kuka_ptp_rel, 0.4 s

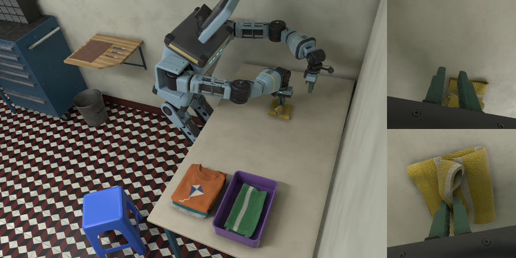R joints 108 -7 -99 64 -96 78 -20, 514 98 831, 5 0 -100, -100 -5 -5, 8. L joints 116 19 -95 56 -86 86 38, 647 173 922, -1 -1 -100, 3 -100 1, 21. Torso joints 416. Base. Camera 926 -1304 2118, -43 56 -70, 86 50 -13

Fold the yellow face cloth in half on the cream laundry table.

R: PTP_REL {A1 -1.37, A2 -1.06, A3 -0.56, A4 -3.48, A5 -0.39, A6 -1.13, A7 -2.14}
R: GRIP(6.5)
